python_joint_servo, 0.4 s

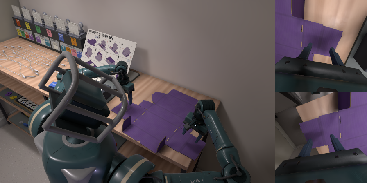R joints 91 50 -82 97 -83 93 -133, 482 -222 935, 0 14 -99, -1 99 14, 60. L joints 86 45 -76 96 -86 96 -128, 481 193 935, -1 -13 -99, 0 99 -13, 59. Torso joints 315. Base. Camera -213 -426 1726, 62 48 -61, 62 -78 2
right.servo_j([1.583, 0.870, -1.426, 1.684, -1.450, 1.624, -2.322])
right.gripper.move(0.060)
left.servo_j([1.509, 0.790, -1.323, 1.683, -1.499, 1.679, -2.241])
left.gripper.move(0.059)
torso.move(0.315)
base.move(0.000, 0.000, 0.000)

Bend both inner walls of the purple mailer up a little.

right.servo_j([1.503, 0.942, -1.463, 1.668, -1.524, 1.555, -2.424])
left.servo_j([1.441, 0.877, -1.379, 1.684, -1.564, 1.594, -2.342])
torso.move(0.317)
